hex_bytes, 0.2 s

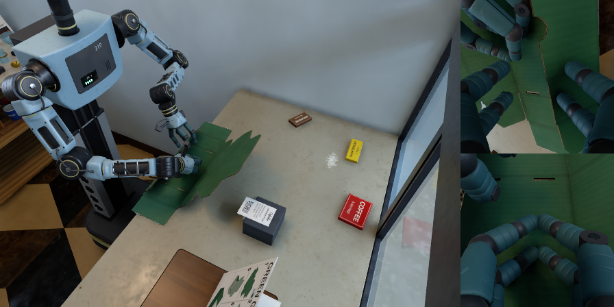R -143 995 876, 34 66 67, 89 -1 -45, 0, tips 19 -6 130, 19 7 131, -19 7 129, -19 -6 129. L -176 946 940, 37 87 -32, -66 49 57, 53, tips 19 35 131, 19 -34 131, -19 -34 131, -19 30 130. Base. Camera 1024, 0 73 68, 100 0 0

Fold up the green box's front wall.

800800800800800800FFF80080080080080080080080080080080080081D82179880080080079A8008288008007D68008007D680080083880B800800800
